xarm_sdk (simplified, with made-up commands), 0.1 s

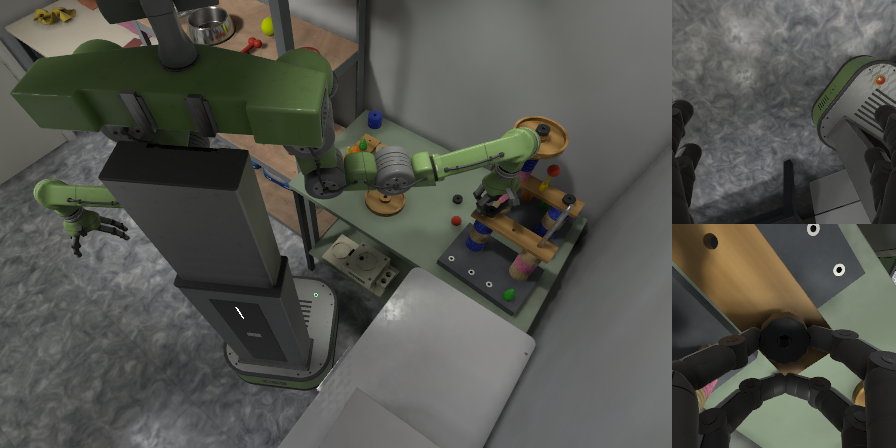R 183 -688 964, 0 0 -100, -30 95 1, 27, tips 18 -21 146, 18 22 146, -18 5 140, -18 -4 140. L 11 507 843, 0 0 -100, 51 -86 0, 126, tips 18 74 147, 18 -74 147, -18 -74 147, -18 74 147. Base. Camera -546 -357 1942, 53 9 -84, 12 -99 -3
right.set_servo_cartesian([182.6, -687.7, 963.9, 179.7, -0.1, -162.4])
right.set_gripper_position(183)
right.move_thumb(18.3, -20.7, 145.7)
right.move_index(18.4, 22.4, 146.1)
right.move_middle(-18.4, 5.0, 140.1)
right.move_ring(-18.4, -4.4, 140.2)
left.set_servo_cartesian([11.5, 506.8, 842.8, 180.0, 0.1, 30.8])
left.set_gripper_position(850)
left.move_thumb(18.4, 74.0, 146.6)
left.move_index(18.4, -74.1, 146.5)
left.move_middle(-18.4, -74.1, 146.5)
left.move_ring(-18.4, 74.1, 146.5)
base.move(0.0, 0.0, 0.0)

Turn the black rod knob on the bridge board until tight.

right.set_servo_cartesian([182.7, -696.6, 964.9, 180.0, 0.2, -193.4])
right.set_gripper_position(84)
right.move_thumb(18.3, 15.9, 125.9)
right.move_index(18.4, -28.4, 112.1)
right.move_middle(-18.4, -24.9, 119.3)
right.move_ring(-18.4, 25.4, 119.4)
left.set_servo_cartesian([11.4, 507.1, 842.5, 180.0, 0.0, 30.8])
base.move(0.0, 0.1, 0.0)
